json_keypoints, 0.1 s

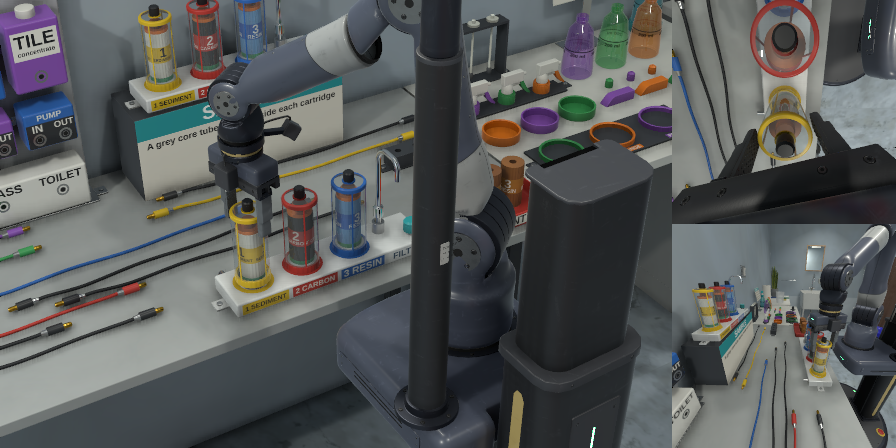R 341 217 950, 0 0 -100, -97 -25 0, 67. Base. Camera -965 821 1949, 70 -41 -58, -52 -86 -2
{"arm": {"points": [341.1, 217.1, 1070.3, 383.6, 227.7, 950.3, 299.2, 205.6, 950.2]}, "base": [0.0, 0.0, 0.000]}

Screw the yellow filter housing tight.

{"arm": {"points": [341.0, 217.9, 1069.9, 362.1, 228.5, 949.9, 320.4, 206.3, 949.9]}, "base": [0.1, 0.0, 0.000]}
